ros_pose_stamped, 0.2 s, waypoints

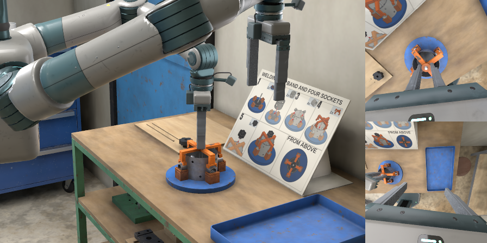R 642 -319 362, 0 0 -100, 0 -100 0, 128. L 604 -10 117, -1 0 -100, -35 -94 0, 29. Camera -34 -1571 751, 33 89 -32, 94 -35 0
right_pose: {position: {x: 0.6419, y: -0.3192, z: 0.3624}, orientation: {x: -1.000, y: 0.000, z: 0.001, w: 0.001}}
right_gripper: {position: 0.1280}
left_pose: {position: {x: 0.6039, y: -0.0103, z: 0.1173}, orientation: {x: -0.984, y: 0.179, z: 0.003, w: 0.001}}
left_gripper: {position: 0.0289}

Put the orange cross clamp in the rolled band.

right_pose: {position: {x: 0.6417, y: -0.3194, z: 0.3625}, orientation: {x: -1.000, y: 0.000, z: 0.001, w: 0.001}}
left_pose: {position: {x: 0.6041, y: -0.0102, z: 0.1128}, orientation: {x: -0.984, y: 0.180, z: 0.003, w: 0.001}}
left_gripper: {position: 0.0000}
